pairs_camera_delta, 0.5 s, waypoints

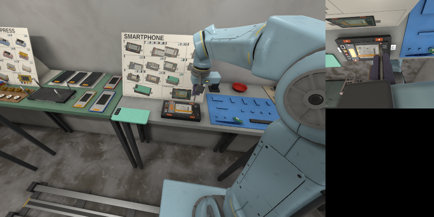R 140 -70 521, 0 69 72, 100 -2 1, 7. Base. Head 8 46. Camera 427, 0 -70 -72

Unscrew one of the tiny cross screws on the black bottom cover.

position x=+1 y=-2 z=+3 rotation rx=+0.1 ry=+39.1 rz=+40.3 grip=-7 | base forward=+0 left=+0 turn_left=+0.0
